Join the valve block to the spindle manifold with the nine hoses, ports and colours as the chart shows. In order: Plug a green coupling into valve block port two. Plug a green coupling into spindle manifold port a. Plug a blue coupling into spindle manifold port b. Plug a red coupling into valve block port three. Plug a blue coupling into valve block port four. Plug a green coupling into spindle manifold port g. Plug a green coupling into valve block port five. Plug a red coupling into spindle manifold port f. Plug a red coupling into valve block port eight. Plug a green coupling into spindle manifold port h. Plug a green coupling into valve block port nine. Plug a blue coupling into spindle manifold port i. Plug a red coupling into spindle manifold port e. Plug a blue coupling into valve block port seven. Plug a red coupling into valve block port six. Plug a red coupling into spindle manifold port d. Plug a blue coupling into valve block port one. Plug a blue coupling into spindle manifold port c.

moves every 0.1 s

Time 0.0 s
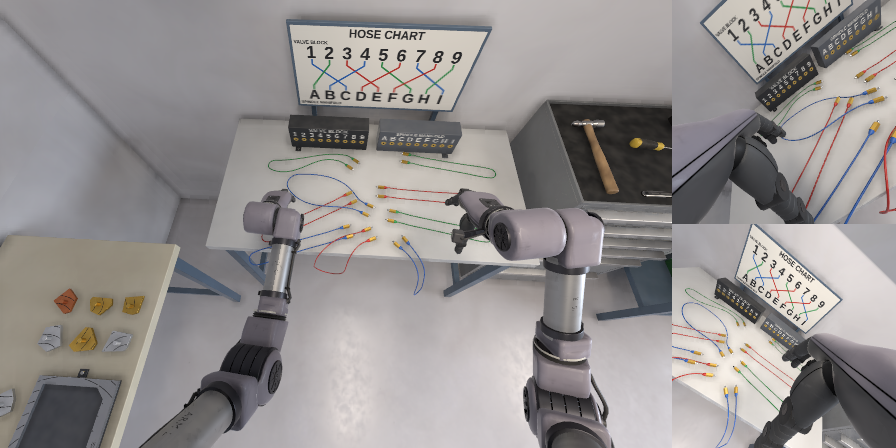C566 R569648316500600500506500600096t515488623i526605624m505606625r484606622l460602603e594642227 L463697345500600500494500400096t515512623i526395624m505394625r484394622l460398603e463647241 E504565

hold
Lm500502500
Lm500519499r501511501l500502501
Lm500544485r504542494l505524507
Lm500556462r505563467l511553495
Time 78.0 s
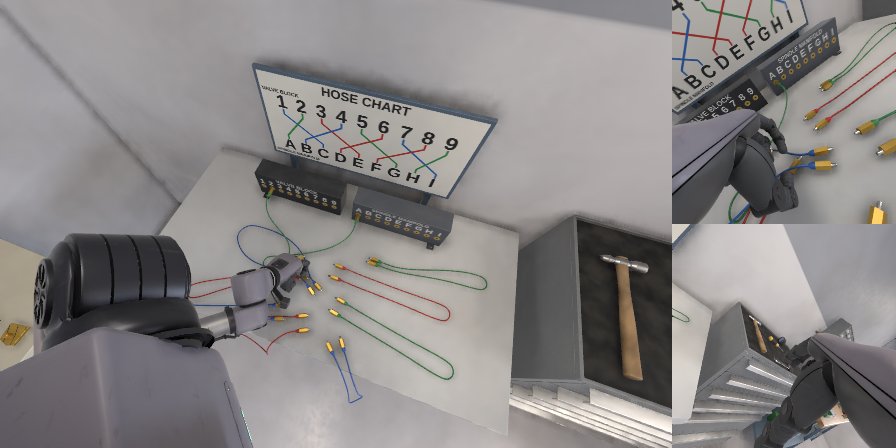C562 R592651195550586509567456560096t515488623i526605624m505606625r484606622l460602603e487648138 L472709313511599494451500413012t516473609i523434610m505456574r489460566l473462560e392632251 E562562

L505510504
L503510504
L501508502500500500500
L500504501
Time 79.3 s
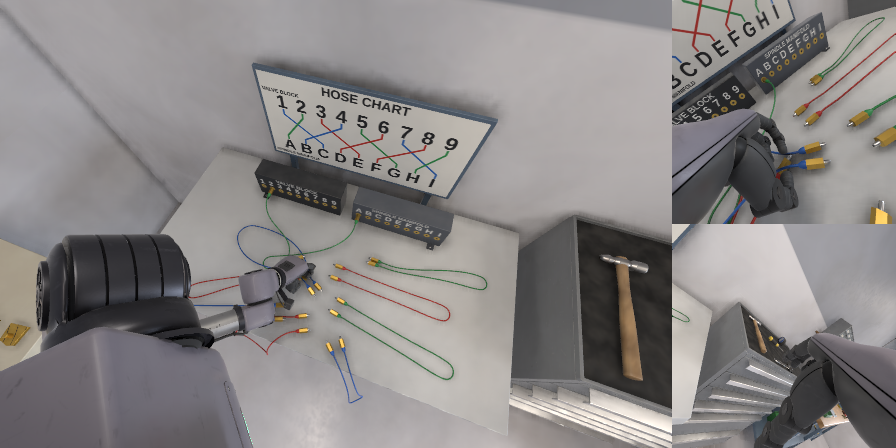C562 R592651195550586509567456560096t515488623i526605624m505606625r484606622l460602603e487648138 L475718313511599493446500416012t516473609i523434610m505456574r489460566l473462560e396636253 E562562

L507522495500502500500
L504518497
L503512499
L503507498
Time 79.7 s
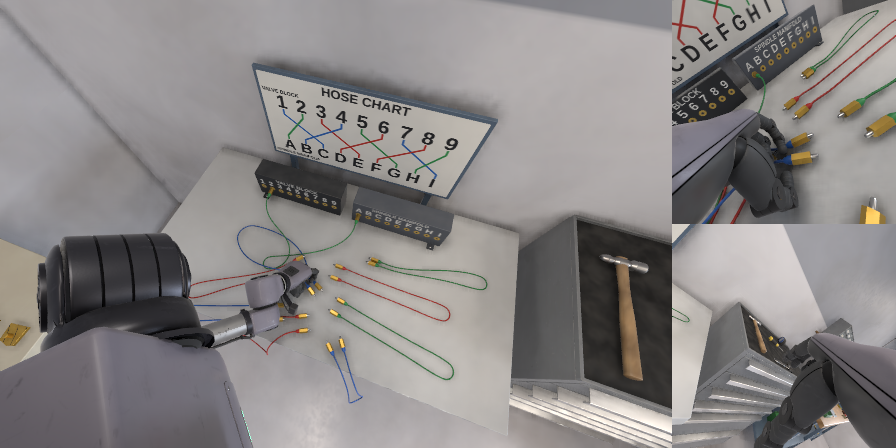C562 R592651195550586509567456560096t515488623i526605624m505606625r484606622l460602603e487648138 L477725312510599493445500417012t516473609i523435609m505456574r489460566l473462560e401639252 E562562

L505504497
L506503497
L504503498
L502503499
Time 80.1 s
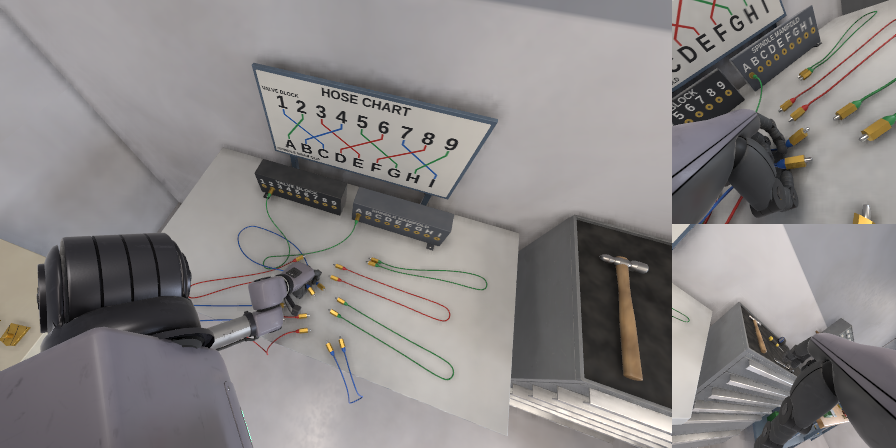C562 R591647193550586509567456559096t515488623i526605624m505606625r484606622l460602603e486644136 L478722310510599493444500417012t516473609i523435609m505456574r489460566l473462560e402637249 E562562

Li500499501
Lt500499500
hold
Li500498502
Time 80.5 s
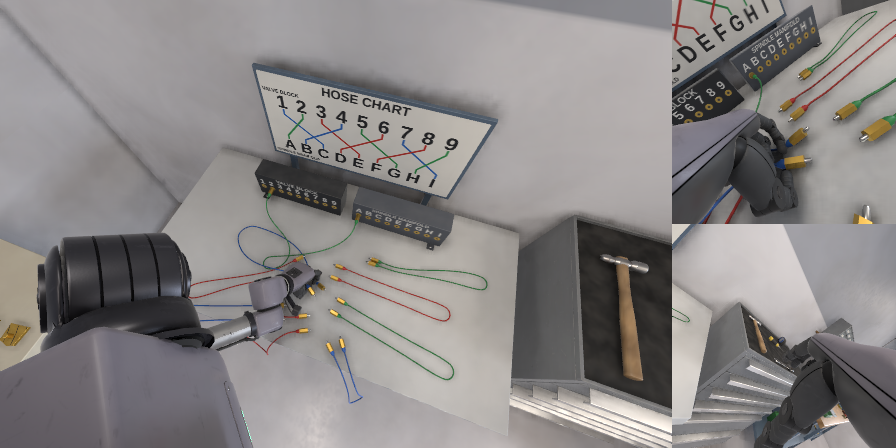C562 R591647193550586509567456559096t515488623i526605624m505606625r484606622l460602603e486644136 L478722310511599493444500417011t516473608i523435609m505456574r489460566l473462560e402637249 E562562

hold
hold
L500502499
Lt500499500i500500501
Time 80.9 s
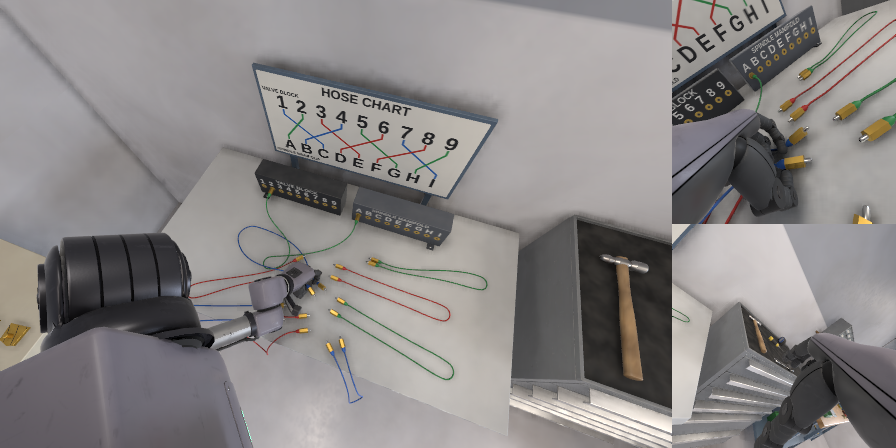C562 R591647193550586509567456559096t515488623i526605624m505606625r484606622l460602603e486644136 L478722310511599493444500417011t516472608i523435610m505456574r489460566l473462560e403637249 E562562

Lt500496500i500504500
Li500505500
Lt500496500i500505500
Li500505500
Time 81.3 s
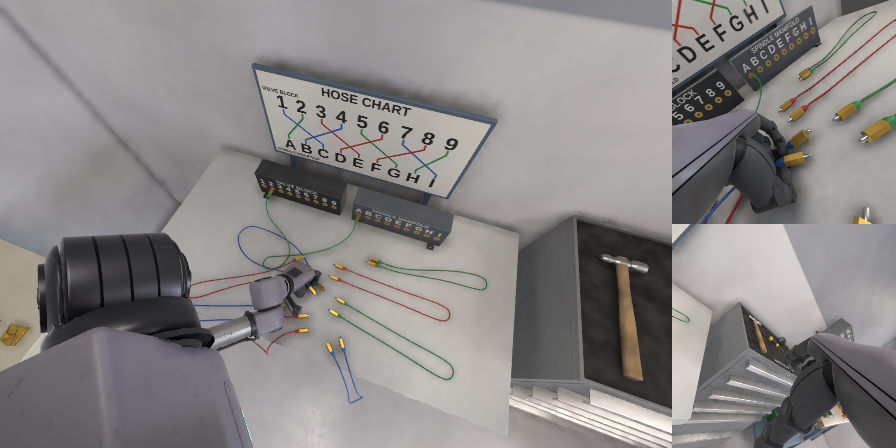C562 R592651195550586509567456560096t515488623i526605624m505606625r484606622l460602603e487648138 L479725312511599493445500417005t516468608i522440609m505456574r489460566l473462560e403641251 E562562

Lt500498500i500504500
L499501499t500498500i500504500
Lt500497500i500504500
Lt500496500i500504500
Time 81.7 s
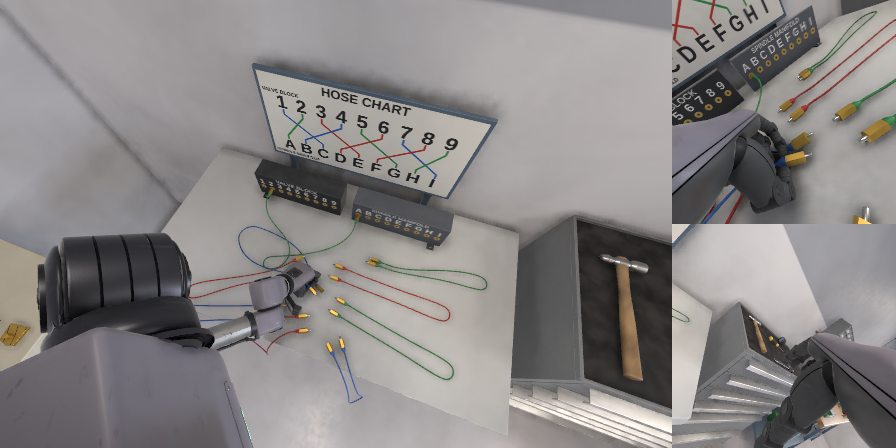C562 R592651195550586509567456560096t515488623i526605624m505606625r484606622l460602603e487648138 L479725312510599493445500417001t515467609i522444609m505456574r489460566l473462560e403641251 E562562

Lt500497499i500503499m500500499
Lt501493497i500507497m500500497r500500497l500500498
Lt501489495i499510494
Lm500500497r500500497l500500497
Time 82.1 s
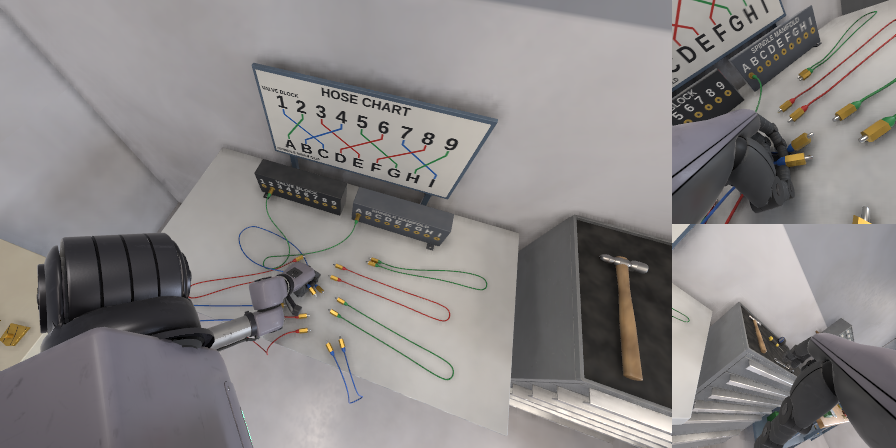C562 R592651195550586509567456560096t515488623i526605624m505606625r484606622l460602603e487648138 L479725312510599493445500417000t514464608i522445609m505456572r489460563l473462558e403641251 E562562

Lm500500497r500500497
Lt502493497i499507497m500500497l500500498
L500499499t501498500i500502500m500500497r500500497l500500498
L500497499t500504503i500497503m500500503r500500502l500500502
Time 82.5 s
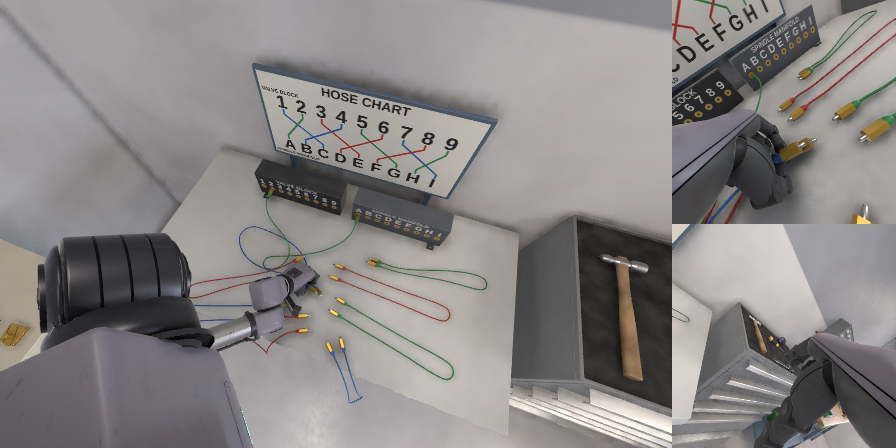C562 R592651195550586509567456560096t515488623i526605624m505606625r484606622l460602603e487648138 L479725311510599493445500417000t515460607i521450607m505456568r489460560l473462555e403641251 E562562

L500493499t500500502i500500502m500500506r500500505l500500504
L500488500t501497501i500503501
L499482503
L499478508t500495500i500499500
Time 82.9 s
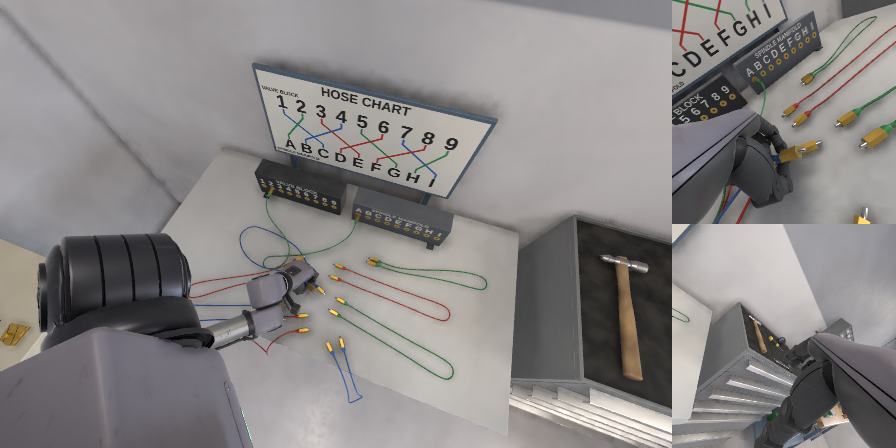C562 R592651195550586509567456560096t515488623i526605624m505606625r484606622l460602603e487648138 L478720312510599493445500417000t515460609i521450610m505456574r489460566l473462560e401639250 E562562

L498475517t500495500
L496475525t500495499
L495480524t501498499i500503499
L497486518t501495496i499507496m500500499r500500499l500500499
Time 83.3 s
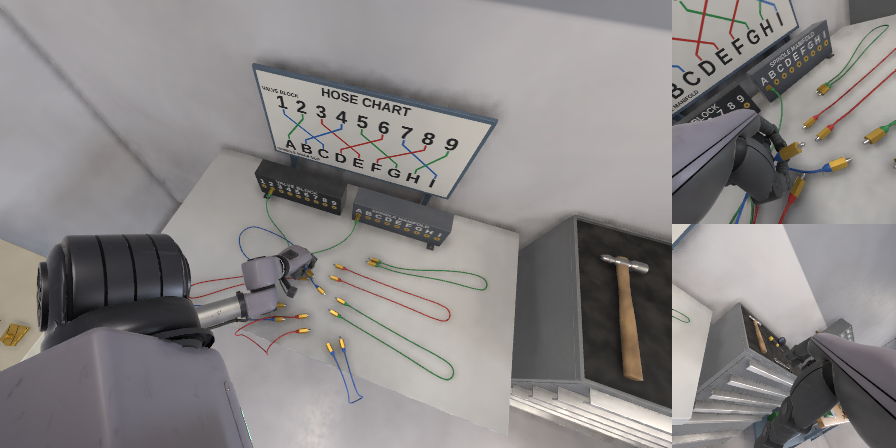C562 R591647193549586509567456559096t515488623i526605624m505606625r484606622l460602603e486644136 L476707319510599493444500417000t515457609i521447610m505456574r489460566l473462560e394633258 E562562

L499493510t502492494i499511494m500500497r500500497l500500497
Lt502490494i499511493
Lm500500497r500500497
Lm500500497r500500497l500500498
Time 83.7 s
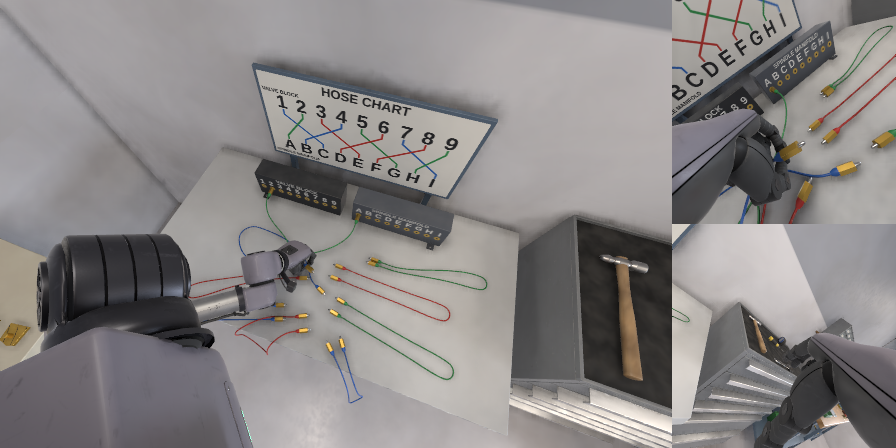C562 R592651195550586509567456560096t515488623i526605624m505606625r484606622l460602603e487648138 L477709322510599493445500417000t514456608i521450609m505456571r489460563l473462557e393635264 E562562

Lm500500497l500500498
Lm500500497r500500497l500500498
L500503497m500500497r500499497l500500498
L501506492m500500497l500499498
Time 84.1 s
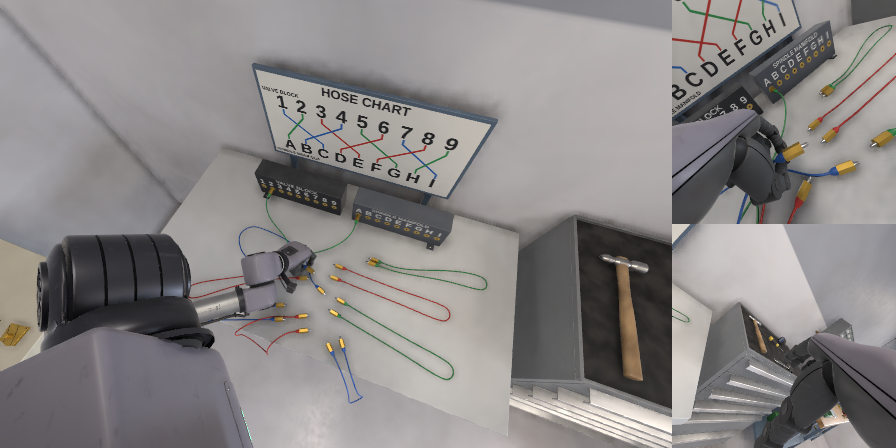C562 R591647193550586509567456559096t515488623i526605624m505606625r484606622l460602603e486644136 L476707320510599493445500417000t514456608i521450609m505456567r488459558l473462554e393632262 E562562

L503513484m500500497r500499498l500499498
L505520477m500500497r500499498l500499498
L505524476m500499498
L503524481t503491496i499508495m500499498r500499499l500499499
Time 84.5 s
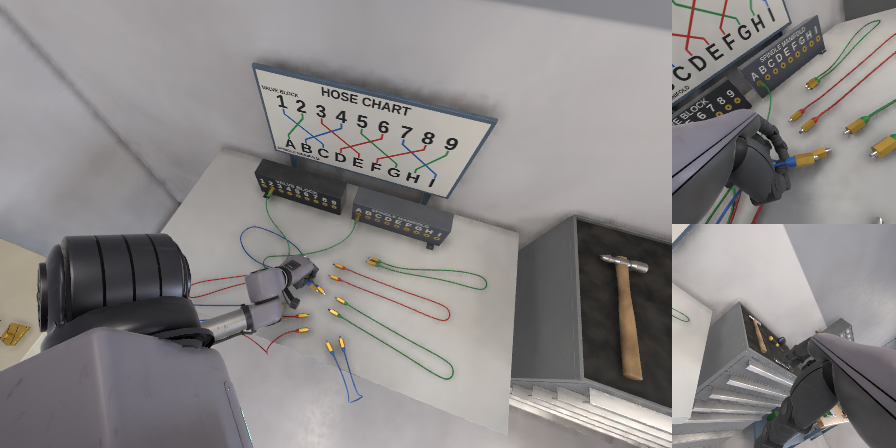C562 R592651195550586509567456560096t515488623i526605624m505606625r484606622l460602603e487648138 L478717314510599493445500417000t514456608i521450609m505456563r488458556l473461552e399638253 E562562

L501522490t503491495i499509494m500499499r500499499l500499499
L500518496l500499499
L501512499t503493496i500507495l500499499
L500507500
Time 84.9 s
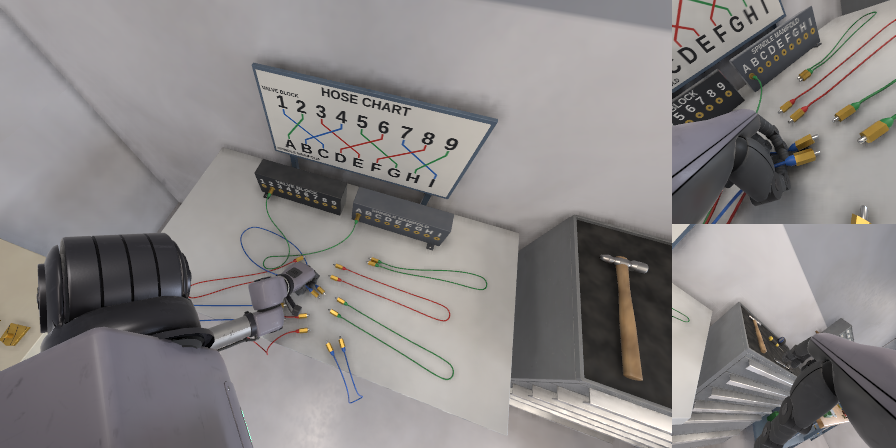C562 R592651195550586509567456560096t515488623i526605624m505606625r484606622l460602603e487648138 L479725311510599493445500417000t514456608i521450609m505455563r488457556l472460551e403640250 E562562

Lt503492496i499508495
hold
L500501500
hold
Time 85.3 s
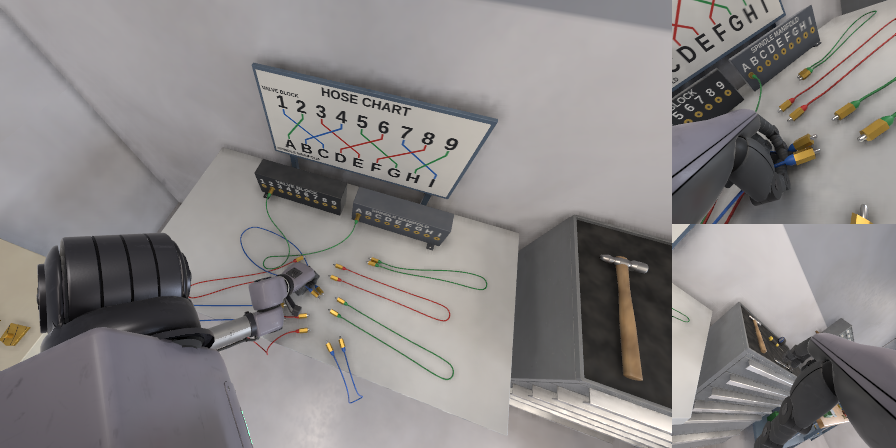C562 R592651195550586509567456560096t515488623i526605624m505606625r484606622l460602603e487648138 L479725311510599493445500417000t513456608i521450609m505455563r488457555l472460551e403640250 E562562

hold
hold
Lt502501499i500498498m500501503r500501503l500501502
Lt502516502i502483501m500501506r500501505l500501504
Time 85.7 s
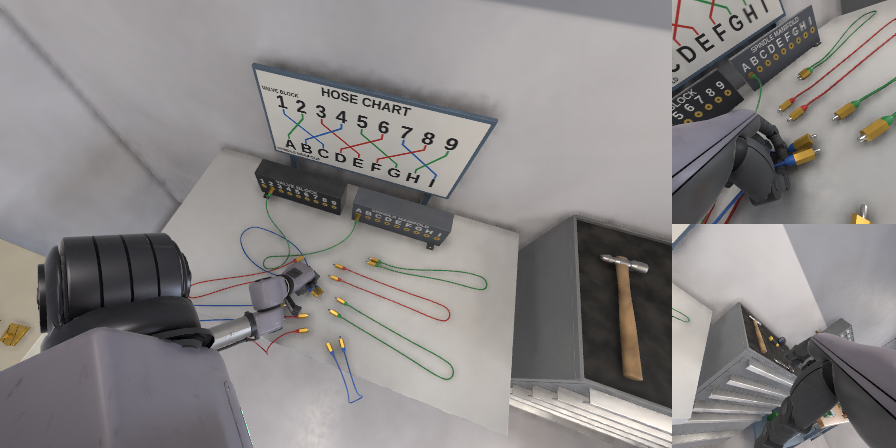C562 R592651195550586509567456560096t515488623i526605624m505606625r484606622l460602603e487648138 L479725311510599493445500417000t514457608i521449609m505456564r488458557l472460552e403640250 E562562

Lt501526501i502474501m500501510r500504508l501503506
Lt501524501i502474501m500500509r500502507l501502506
Lt501519499i502481499m500500506r500501505l500501505
Lt501513499i501489498r500500503
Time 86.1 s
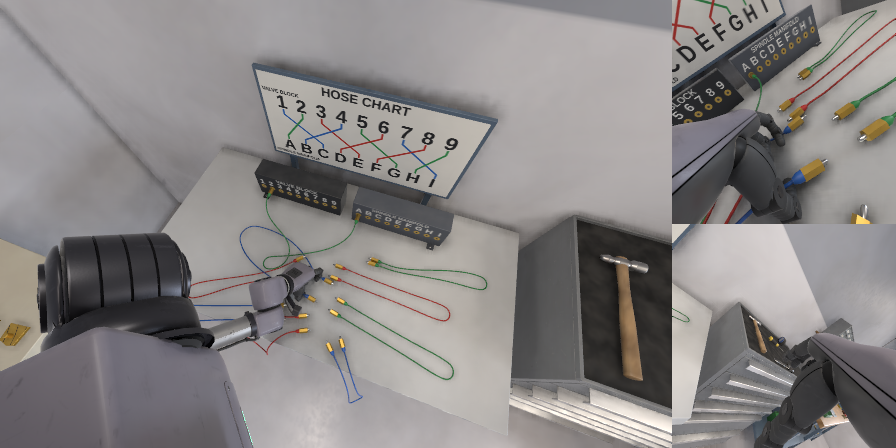C562 R592651195550586509567456560096t515488623i526605624m505606625r484606622l460602603e487648138 L479726311510599493445500417030t516483608i524420609m505456574r489460565l473463559e403641250 E562562

Li500497499
Li500503501r500500501
Li499505501
Li500504501
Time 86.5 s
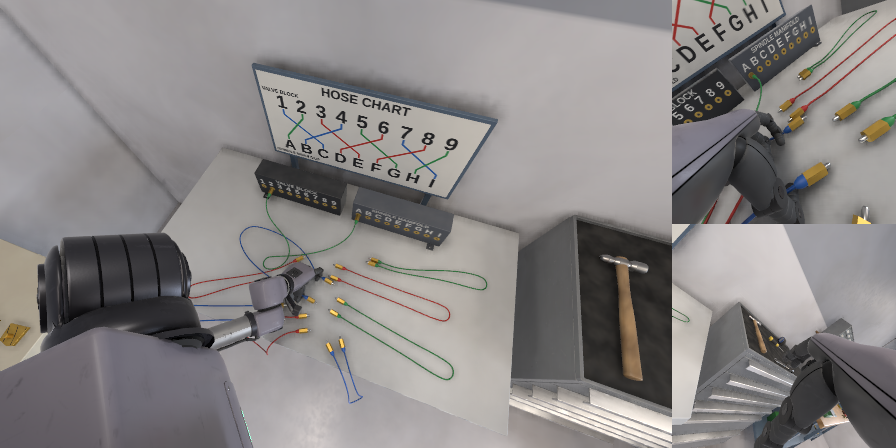C562 R592651195550586509567456560096t515488623i526605624m505606625r484606622l460602603e487648138 L479725311510599493445500417033t516487609i524421609m505456574r489460566l473462559e403641250 E562562

Lt500502498
Lt500501498i500501500
Li500501500
L500499499t499500498
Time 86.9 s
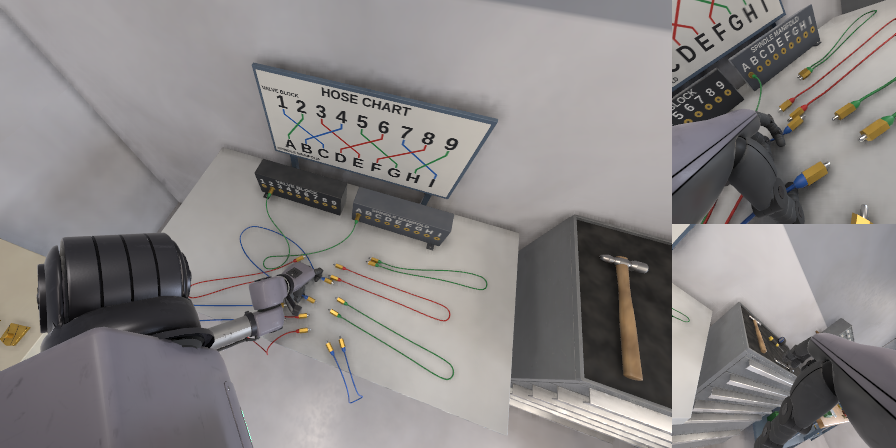C562 R591647193550586509567456559096t515488623i526605624m505606625r484606622l460602603e486644136 L478722309510599493445500417032t516486609i524422609m505456574r489460566l473462559e403637249 E562562

L500496500
L500491500t499499499
L498485501t500499500
L495481503t500496500i500503500
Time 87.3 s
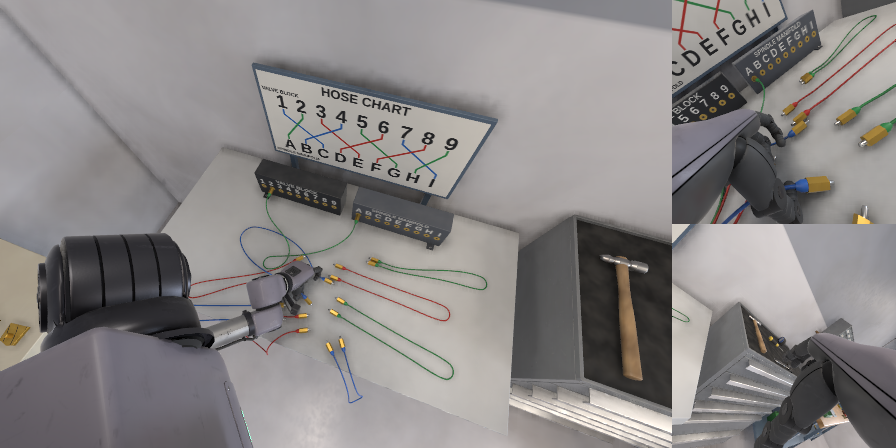C562 R592651195550586509567456560096t515488623i526605624m505606625r484606622l460602603e487648138 L478721311510599493445500417030t515485608i524423609m505456574r489460566l473462559e402639250 E562562

L492480506t500493500i499507500
L489483508t500490500i499510500
L489486508t500495500i499505500
L491491505i499505500
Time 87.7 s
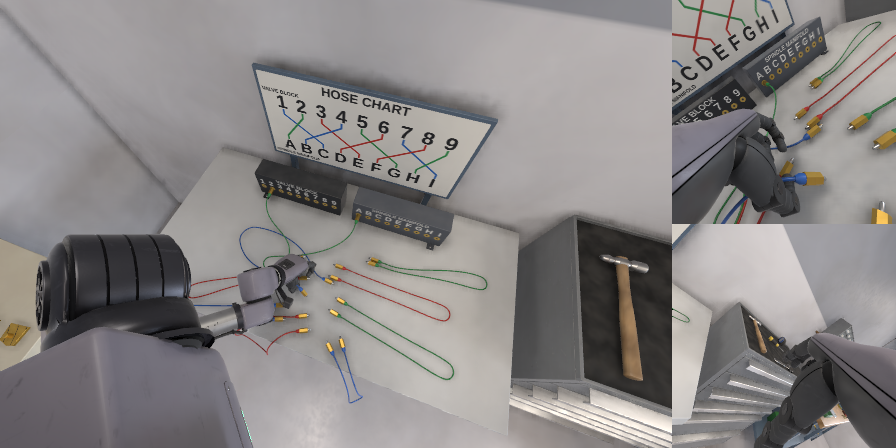C562 R591647193550586509567456559096t515488623i526605624m505606625r484606622l460602603e486644136 L474710312510599493444500417017t515476608i523432610m505456574r489460566l473462559e394632252 E562562

L496495503
Lt500499500
Lt500498500
Lt500497500
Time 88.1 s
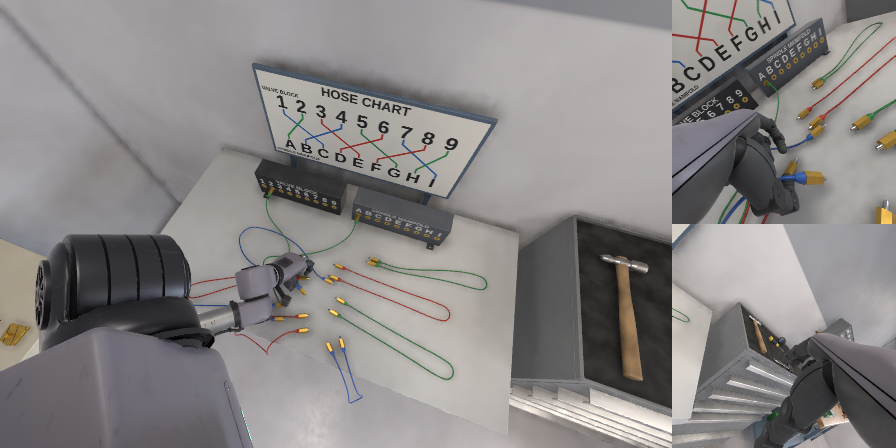C562 R592651195550586509567456560096t515488623i526605624m505606625r484606622l460602603e487648138 L473713315510599493445500417014t515475609i523434610m505456574r489460566l473462559e393634255 E562562

Lt500500499i500502499
Lt501497498i500505498m500500498r500500498l500500499
Lt500498500i500500501m500501500r500500499l500500501
Lt500497500i500502500m500500499l500500499
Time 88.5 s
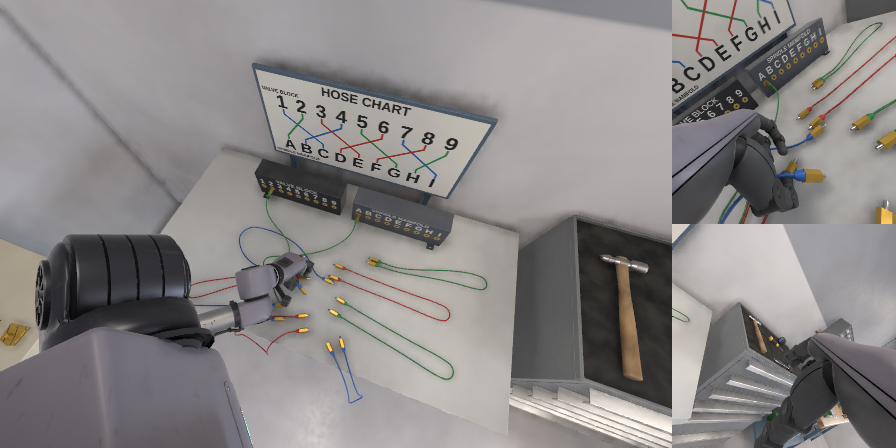C562 R592651195550586509567456560096t515488623i526605624m505606625r484606622l460602603e487648138 L473713315510599493445500417011t516473608i522437609m505457574r489460565l473462559e393634255 E562562

Lt499500501i500497501m500500501r500500501l500500501
hold
Lt500501500
hold
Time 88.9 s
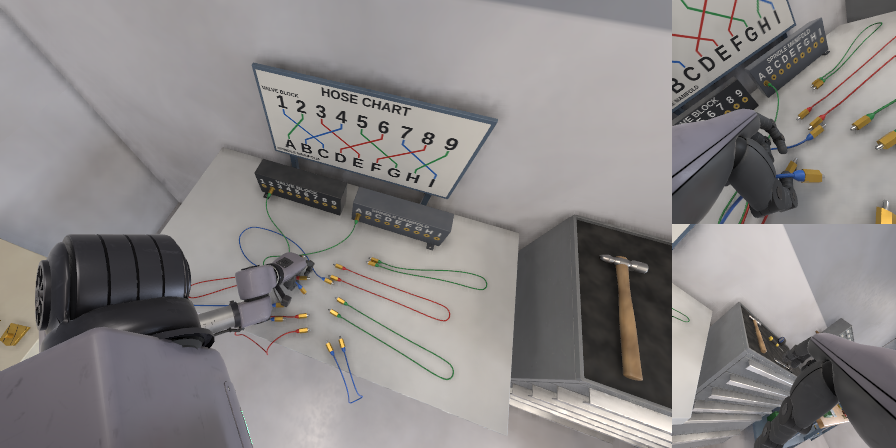C562 R592651195550586509567456560096t515488623i526605624m505606625r484606622l460602603e487648138 L473713315510599493445500417012t515473608i523435609m505457574r489460566l473462560e393634255 E562562

hold
hold
hold
L500502500
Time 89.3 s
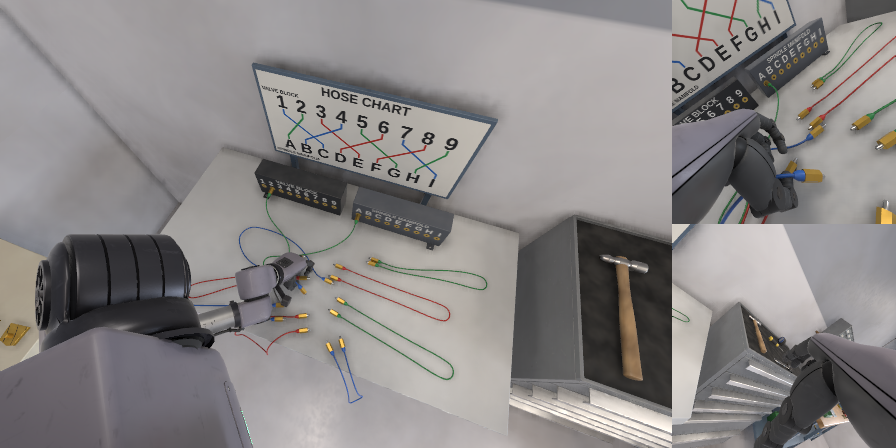C562 R592651195550586509567456560096t515488623i526605624m505606625r484606622l460602603e487648138 L473714315510599493445500417012t515473608i523435610m505457574r489460566l473462560e393634255 E562562

L500504500
L500507500
L499509500t500501500i500498500
L500509500t500505500i500495500
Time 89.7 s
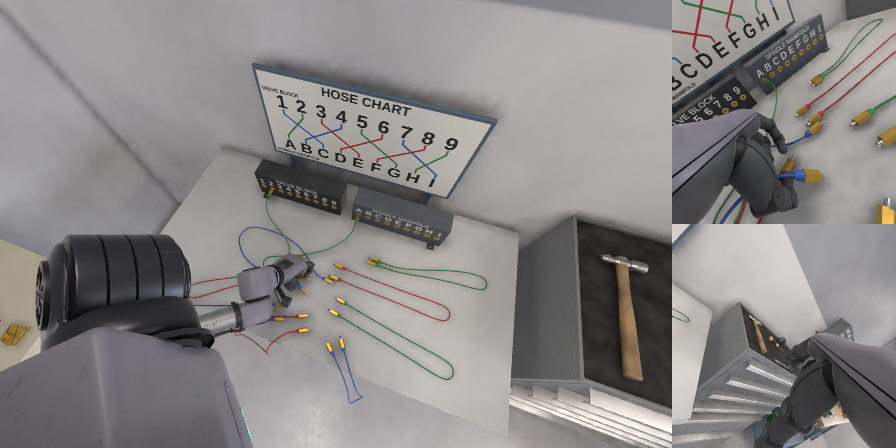C562 R592651195550586509567456560096t515488623i526605624m505606625r484606622l460602603e487648138 L473717315510599493445500417013t515473608i523434610m505457574r489460566l473462560e394635255 E562562

L500508500t500508501i501492500
Lt500511501i501490500
Lt500511505i501489505
L500500500t500511509i501489510
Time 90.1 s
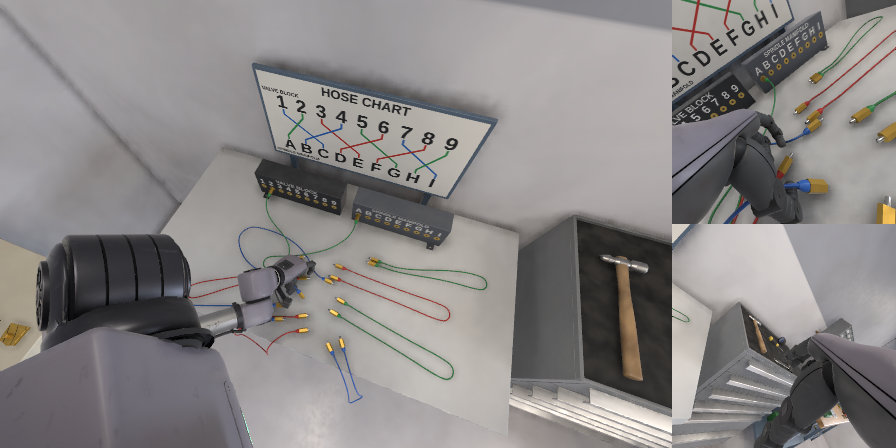C562 R592651195550586509567456560096t515488623i526605624m505606625r484606622l460602603e487648138 L473718315510599493445500417032t515486611i524421613m505457574r489460566l473462560e395636255 E562562

Lt500510512i500493511
Lt500507508i500494508
hold
hold
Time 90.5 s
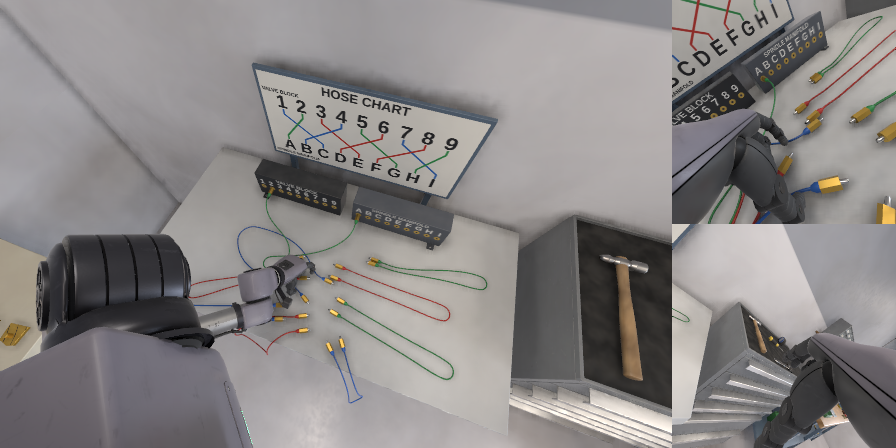C562 R592651195550586509567456560096t515488623i526605624m505606625r484606622l460602603e487648138 L473718315510599493445500417044t515494621i524413623m505457574r489460566l473462560e395636255 E562562

hold
L500499500
L500497500
L500493500
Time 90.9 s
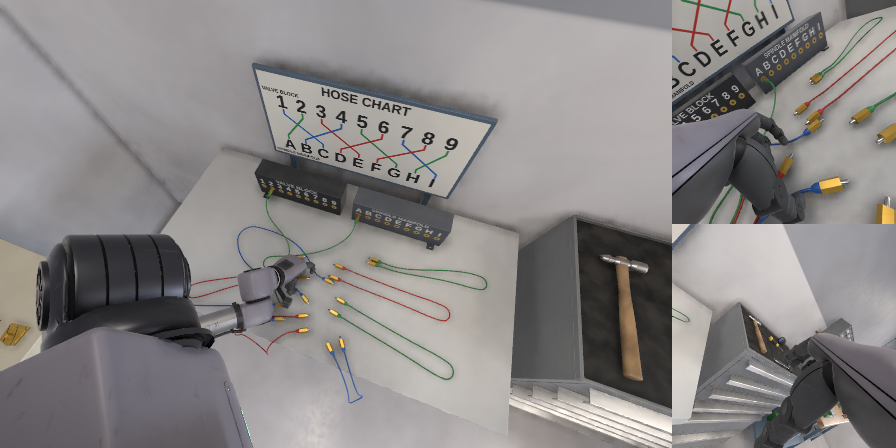C562 R592651195550586509567456560096t515488623i526605624m505606625r484606622l460602603e487648138 L473717315510599493445500417044t515494621i524413623m505457574r489460566l473462560e395636255 E562562

L500488500
L500483500
L500479500
L500478500
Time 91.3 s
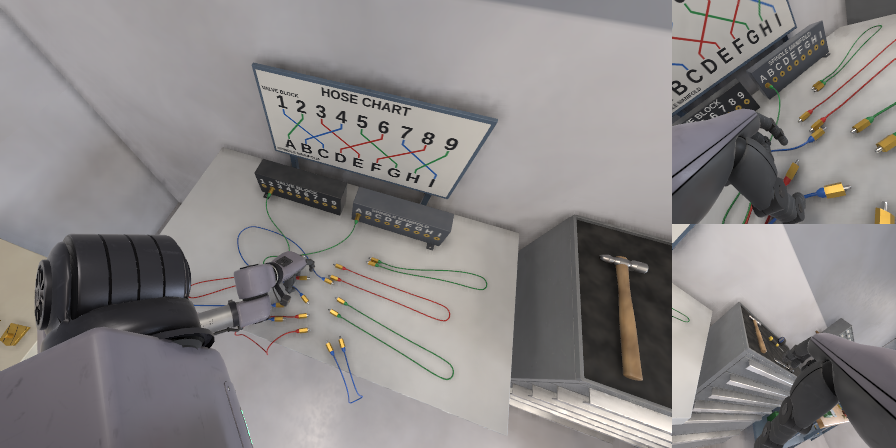C562 R592651195550586509567456560096t515488623i526605624m505606625r484606622l460602603e487648138 L473710315510599493445500417044t515495621i524413623m505457574r489460566l473462560e392634255 E562562

L500477500
L500477500
L500477500
L500476500
